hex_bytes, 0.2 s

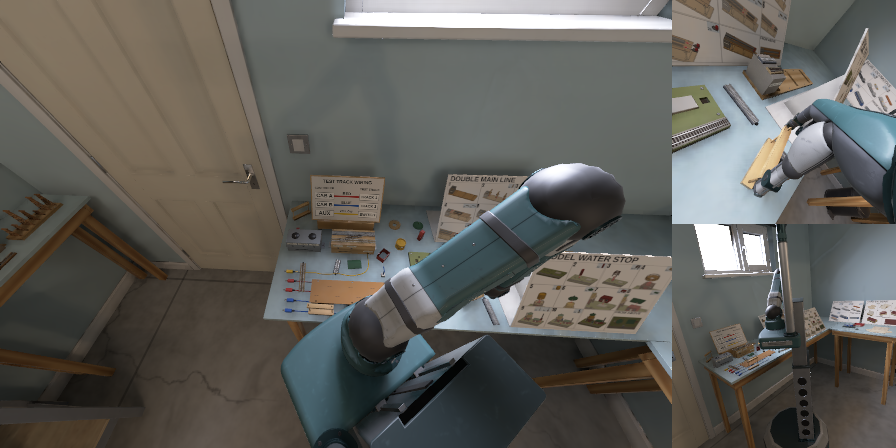R 502 758 312, -2 100 6, 95 0 30, 64, tips 15 -7 124, 15 97 126, 6 45 64. Base. Camera 858, 0 78 62, 100 0 0

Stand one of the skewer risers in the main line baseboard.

8067FE7978008008007EF800800800800800800800800800800800800
